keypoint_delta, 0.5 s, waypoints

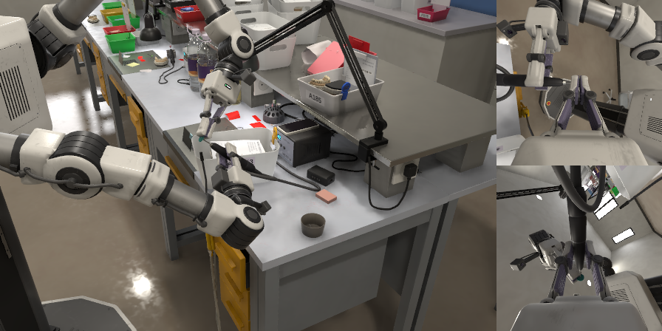R -56 508 888, -17 -18 97, -68 74 2, 20. L -99 446 881, -31 61 -73, -72 -65 -24, 1. Camera 738, -1 52 85, 100 1 0

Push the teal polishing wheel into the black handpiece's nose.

R501500500486515501512486500 L501500499505504503498498501
